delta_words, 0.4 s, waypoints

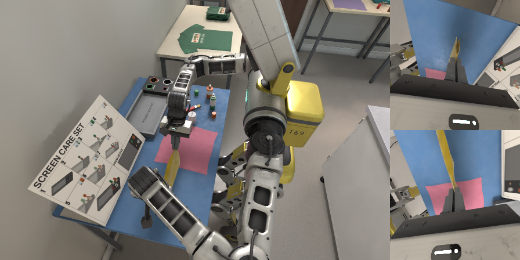R -75 681 478, -9 97 -21, -97 -4 22, 2. L -120 682 264, 2 98 17, -98 -2 22, 2. Base. Camera 839, 0 77 64, 100 0 0

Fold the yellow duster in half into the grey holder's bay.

R left 8 up 10 away 97 tipaway 1 tipleft 3 close 2 L left 9 up 10 away 98 tipaway 1 tipleft 4 close 2 B500500500
